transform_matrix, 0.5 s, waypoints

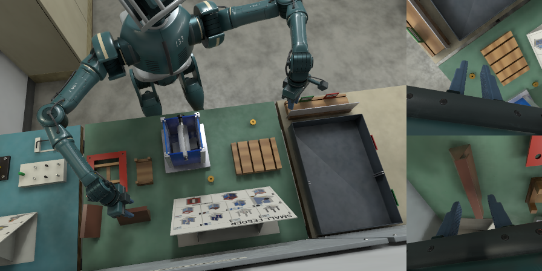R 604 -342 92, 28 21 -94, -95 22 -24, 46. L 494 378 274, 23 8 -97, 48 -87 4, 24. Base. Camera 820 -115 1209, -33 13 -93, 37 93 0
right matrix: -0.153 -0.947 0.282 0.604 -0.954 0.216 0.208 -0.342 -0.258 -0.238 -0.937 0.092; gripper: 0.046
left matrix: 0.845 0.484 0.227 0.494 0.479 -0.874 0.080 0.378 0.238 0.041 -0.971 0.274; gripper: 0.024
base: 0.000 0.000 0.000

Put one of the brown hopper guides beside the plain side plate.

right matrix: -0.153 -0.946 0.284 0.610 -0.954 0.216 0.207 -0.337 -0.257 -0.240 -0.936 0.071
left matrix: 0.845 0.483 0.227 0.494 0.479 -0.874 0.080 0.378 0.237 0.042 -0.971 0.274
